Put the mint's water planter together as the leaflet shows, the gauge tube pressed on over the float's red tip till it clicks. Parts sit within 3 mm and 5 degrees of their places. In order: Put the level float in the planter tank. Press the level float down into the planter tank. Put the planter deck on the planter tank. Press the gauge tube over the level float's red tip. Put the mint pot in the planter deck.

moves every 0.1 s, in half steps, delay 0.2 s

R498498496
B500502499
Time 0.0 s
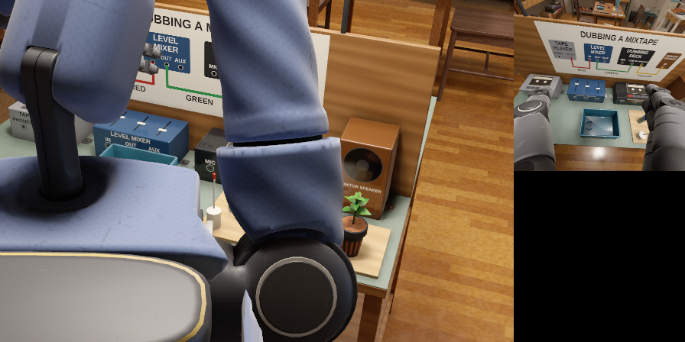C532 R437619545527556578595496470152t500408677i515590678m485590678e493500459

B499506496
B499512491
B499518486
R495498498 B498524482
B497529478
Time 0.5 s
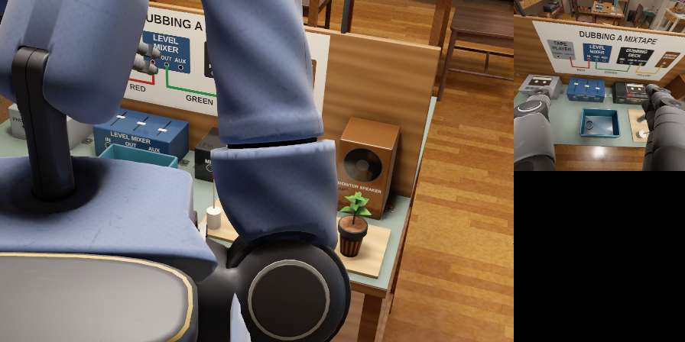C532 R437619545529556577595496468152t500408677i515590678m485590678e490500457

B497535474
B497540470
B497545466
B497550463
B497555460
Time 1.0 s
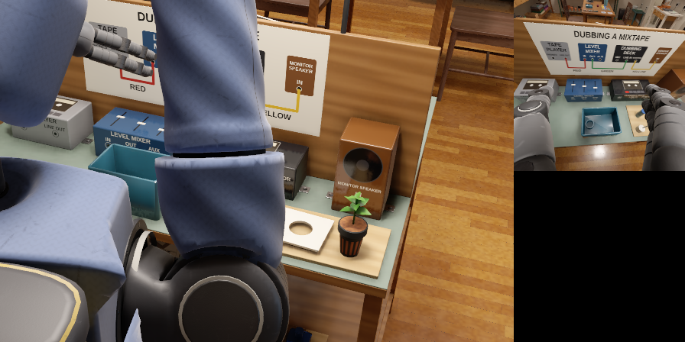C532 R435619545537556574591496458152t500408677i515590678m485590678e479500452

B497559456
B496562454
B496565452
B496567450
B496569448
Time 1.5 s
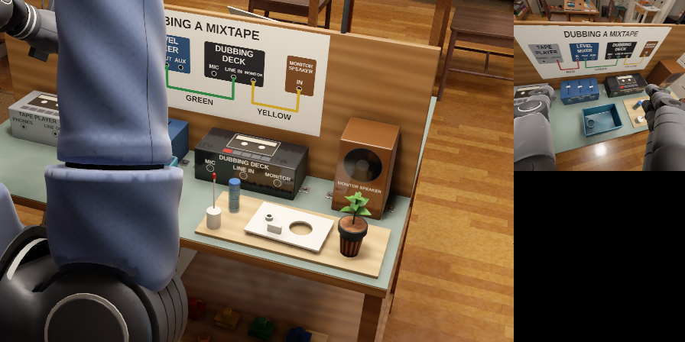C532 R432619544549556567582496443152t500408677i515590678m485590678e460500445

B497571447
B497572447
B496573446
B496573446
B497573446
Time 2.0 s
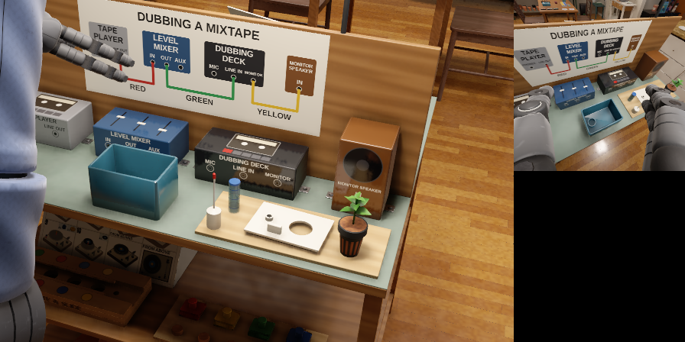C532 R429620545561556556569496428152t500408677i515590678m485590678e436501442

B497571447
B496570448
B496569449
B497565451
B497563453
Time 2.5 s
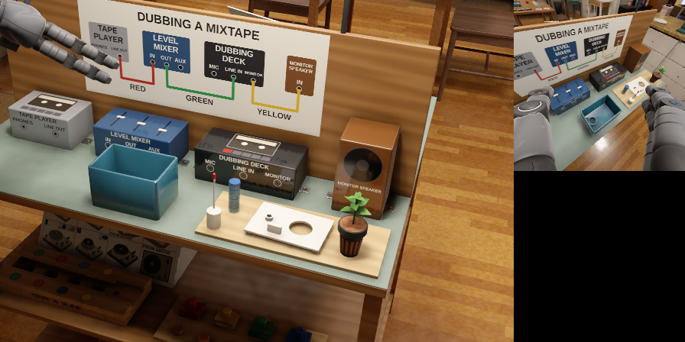C532 R426620546570556543555496416152t500408677i515590678m485590678e416501443

B496561455
B496556459
B497552461
B497547465
B497542469
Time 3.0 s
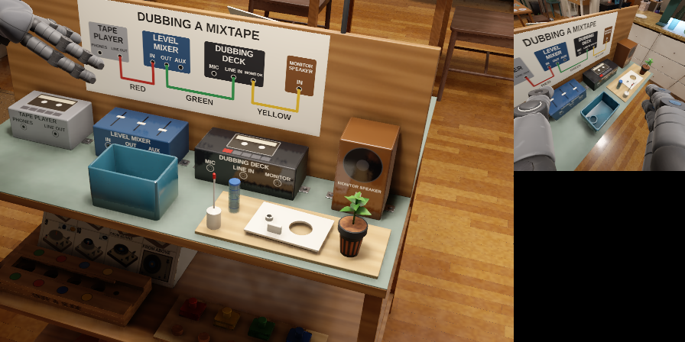C532 R423619547577556530538496408152t500408677i515590678m485590678e393500449

B497538472
B498533476
B498527480
B498520485
B499514489
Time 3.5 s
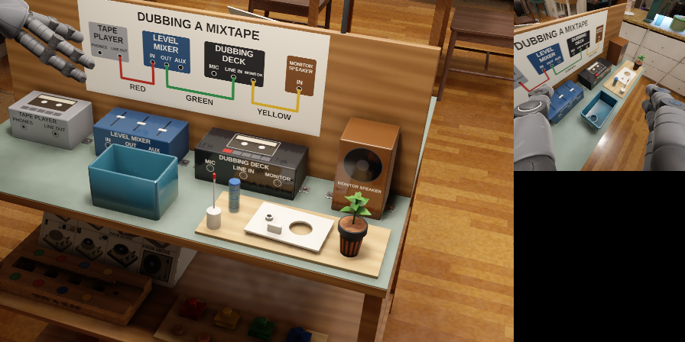C532 R421620548580556522529496404152t500408677i515590678m485590678e381500453

B500508494
hold
hold
hold
hold
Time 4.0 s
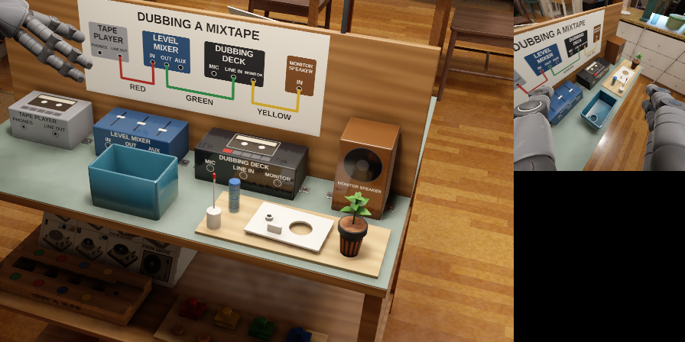C532 R421620548580556520527496404152t500408677i515590678m485590678e379500454

hold
R504500496501498497500t500501500i500499500m500499500
R519504488502496495500t500510500i500490500m500490500
R537508479503492492500t500512500i500488500m500488500
R553510471504488491500t500511499i500489499m500489499
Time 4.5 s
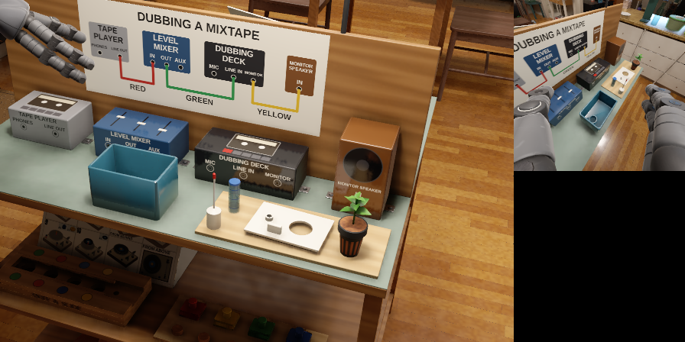C532 R423620547581555521528496404152t500411677i515587679m485587679e380500454

R571514462507486487500t500508499i500490499m500490499e549506469
R581518457508484485500t500507500i500489500m500489500e555510468
R586520453509482482500t500506500i500488500m500488500e568516466
R586520453511482481500t500506500i500488500m500488500e577522466
R586520453511484481500t500507500i500488500m500488500e582528463
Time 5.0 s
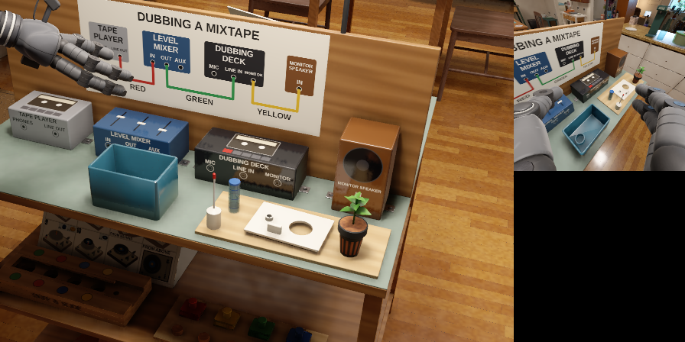C532 R444624537583543536541497409119t500426677i515568678m485568678e394502444

R589520454511484481500t500508500i500488500m500488500e592534456
R587522454513482482500t500508500i500488500m500488500e601542447
R585522455513484482500t500509500i500488500m500488500e612552433
R572518460512486483500t500509500i500488500m500488500e608558421
R560516468511488486500t500510500i500488500m500488500e604560408
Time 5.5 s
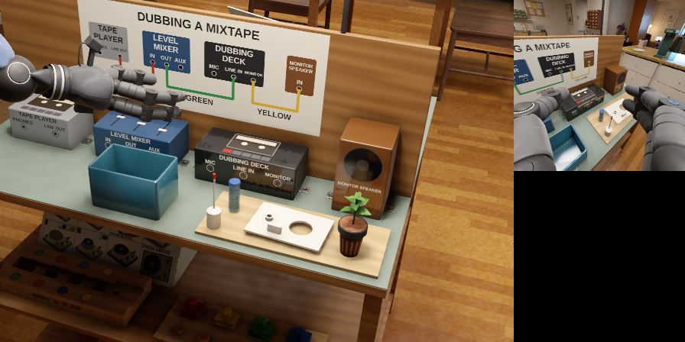C532 R466630526582526551553499415093t500436677i515552678m485552678e413509434

R540510478509492491500t500510500i500488500m500488500e589556406
R526504485507496492500t500510500i500488500m500488500e577552412
R512500492t500512500i500488500m500488500e550538439
Rt500512500i500488500m500488500e524518468
Rt500512500i500488500m500488500
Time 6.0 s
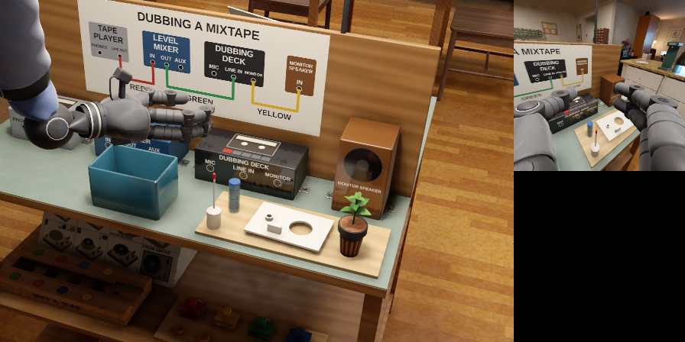C532 R480633519580514559560500420057t500453677i515533678m485533678e438524411

Rt500512500i500495500m500495500
Rt500512500i500495500m500495500
Rt500512500i500497500m500497500
R494498501t500503500i500498500m500498500
R490496503t500509497i500490497m500490497
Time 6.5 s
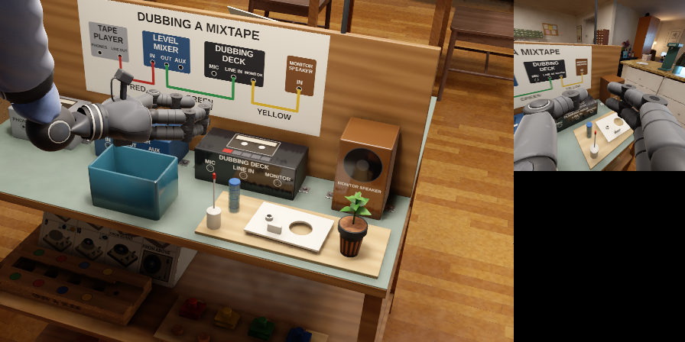C532 R480633519579514559560500420028t500472677i515522678m485522678e439524410

R490496503t500505500i500499500m500499500
Rt500510497i500494498m500494498
Rt500500501i500503501m500503501
Rt500500501
hold
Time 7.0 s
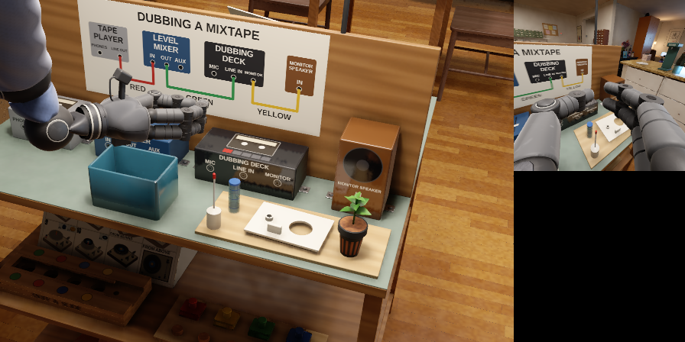C532 R480633520579514559560500420013t500481675i515516677m485516677e438524411

R494504501
R494516501e507522487
R496528500e505538484
R496540500e506548486
R495546503e509550496
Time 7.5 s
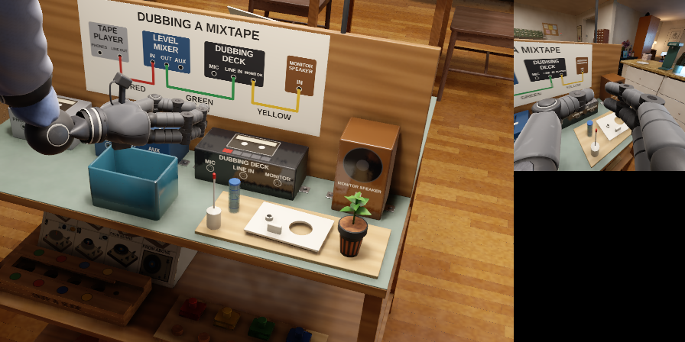C532 R480637520579514559560500420017t500479677i515519678m485519678e439528411

R495556503e513556503
R494548501e510552497
R494544501e506550495
R494540501e504546491
R496542500e505548493
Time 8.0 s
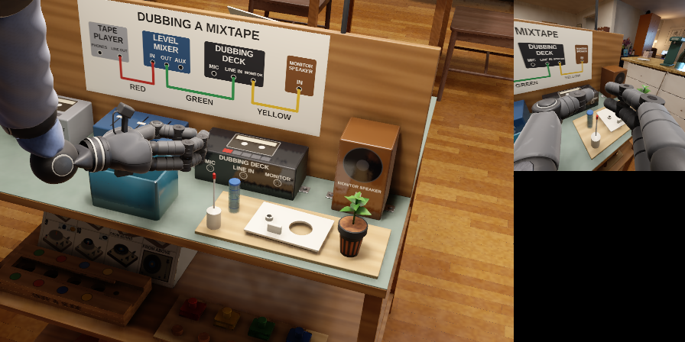C532 R480651520579514559560500420017t500479677i515519678m485519678e440541412

R496542500500500500500e504548491
R494542501e505548493
R494540501e506546495
R496538500e506544495
R496538502e504544496
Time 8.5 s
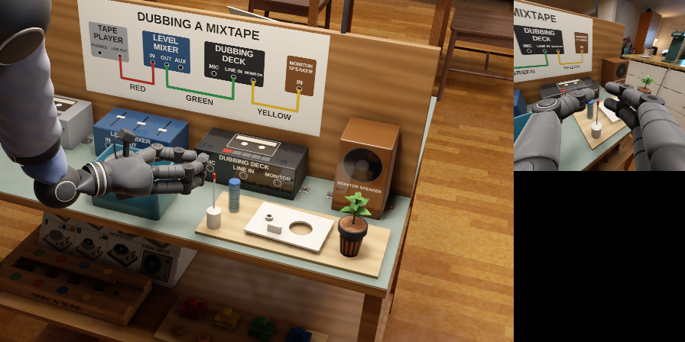C532 R479663520579514559560500420017t500479677i515519678m485519678e440553412

R496538502e504546494
R496532500e501542488
R494520501e498532483
R494508501
hold
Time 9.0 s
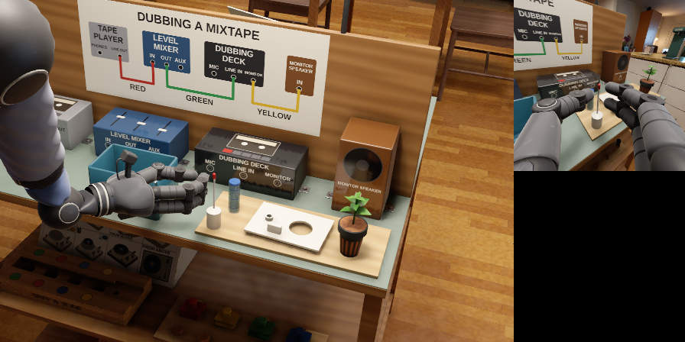C532 R480673520579514559560500420017t500479677i515519678m485519678e439563411

hold
hold
hold
hold
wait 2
R501500506t500501500e521518483
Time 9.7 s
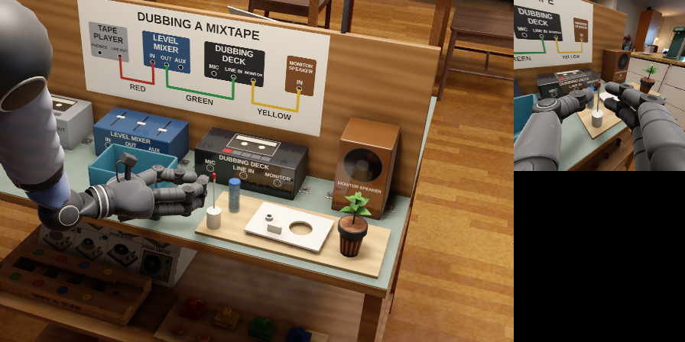C532 R480673520579514559560500420017t500479677i515519678m485519678e439564411

R508504512e535534471
R519508515e550550462
R521510521e557562453
R521512521e557566453
R518510518e547560456
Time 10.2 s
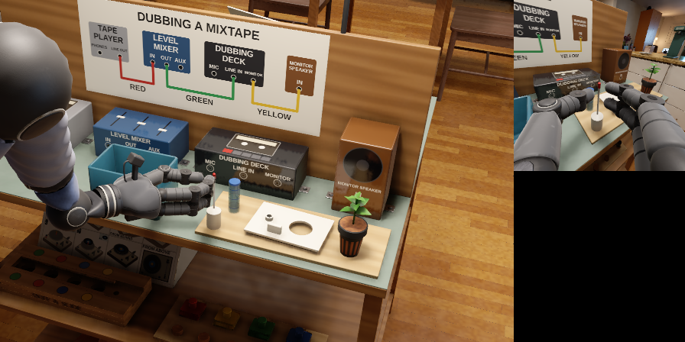C532 R483674522579514559560500420016t500480677i515519678m485519678e444569407

R511504513e536546464
R502502508e524532472
Re512516483
hold
hold
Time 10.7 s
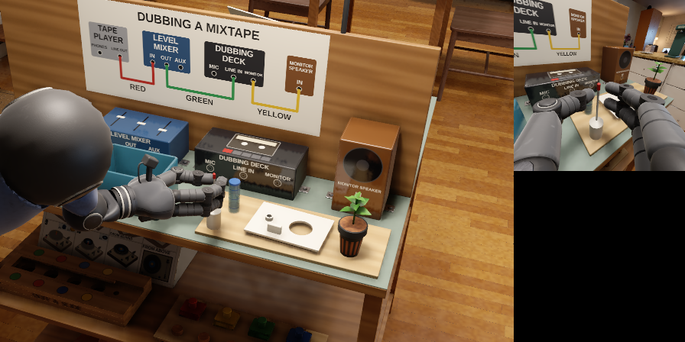C532 R488677526579514559560500420016t500480677i515519678m485519678e456584397

Rt500503500i500498500m500498500
Rt500505500i500496500m500496500
hold
Rt500505500i500496500m500496500
Rt500505500i500496500m500496500
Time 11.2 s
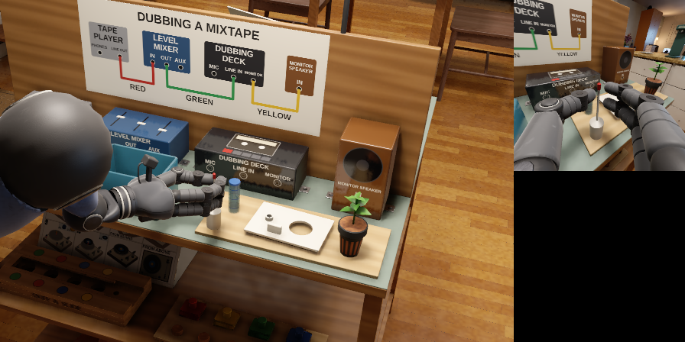C532 R488677526579514560560500420009t500484677i515516678m485516678e456583397

Rt500505500i500496500m500496500
Rt500505500i500496500m500496500
Rt500501500i500501500m500501500
Ri500500499m500500499
hold
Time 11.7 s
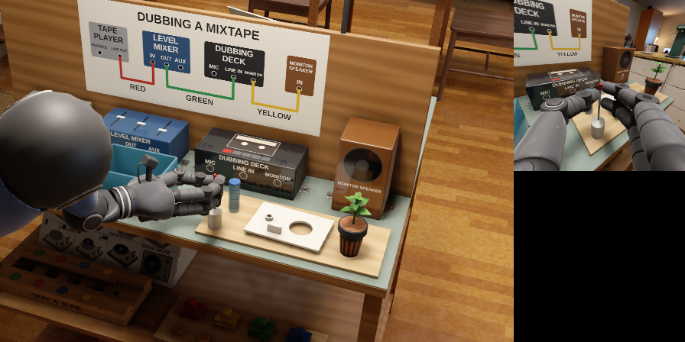C532 R488677526579514560560500420002t500489677i515513678m485513678e456583397

Ri500499500m500499500
Rt500501499
hold
hold
hold
